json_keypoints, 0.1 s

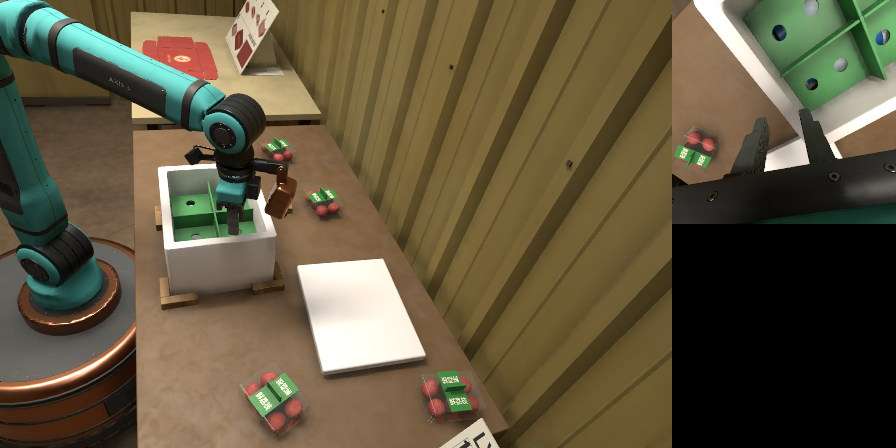R 514 -277 208, 1 1 -100, 29 96 1, 34. Base. Camera 466 -950 810, 28 71 -65, 96 -23 15
{"arm": {"points": [513.0, -277.2, 327.9, 506.1, -302.4, 207.7, 521.6, -250.8, 208.1]}, "base": [0.0, 0.0, 0.000]}

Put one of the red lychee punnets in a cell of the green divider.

{"arm": {"points": [525.7, -349.5, 316.5, 513.5, -373.6, 196.5, 539.4, -326.4, 196.5]}}
